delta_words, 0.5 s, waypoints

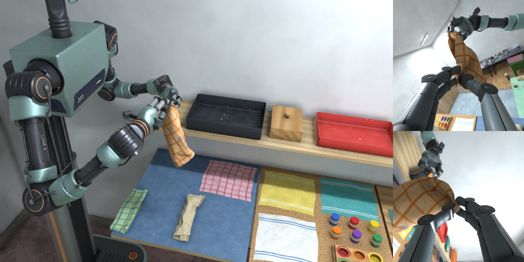R -86 569 979, 41 2 91, 4 -100 1, 0, tips 0 -7 146, 12 3 147, -12 1 146. L -78 672 1139, 20 -11 -97, -71 67 -22, 0, tips 0 5 146, 12 -3 147, -12 -4 147. Base. Camera 1975, 1 56 83, 100 -2 0

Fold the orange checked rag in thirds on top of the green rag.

R left 17 down 40 near 8 cw 8 open 1t500518490i500485492m500488494 L down 7 away 12 tipaway 6 ccw 5 tipright 10t500482490i500514492m500514493 B500500500
